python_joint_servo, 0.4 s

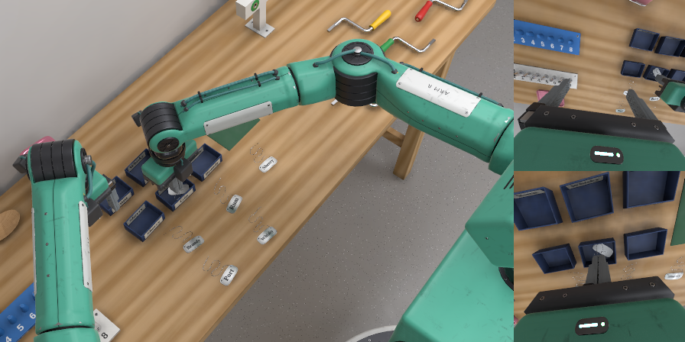R joints 83 2 -91 60 84 -86 58, 685 57 864, 0 -1 -100, 0 -100 1, 0. L joints 90 40 -81 82 -91 99 -138, 679 268 1003, 0 0 -100, 0 -100 0, 110. Torso joints 593. Camera 116 483 2043, 33 -40 -85, -78 -63 0
right.servo_j([1.454, 0.037, -1.585, 1.045, 1.474, -1.501, 1.009])
right.gripper.move(0.000)
left.servo_j([1.572, 0.705, -1.410, 1.434, -1.595, 1.729, -2.414])
left.gripper.move(0.110)
torso.move(0.593)

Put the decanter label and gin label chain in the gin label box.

right.servo_j([1.434, 0.030, -1.590, 1.027, 1.459, -1.483, 1.000])
right.gripper.move(0.003)
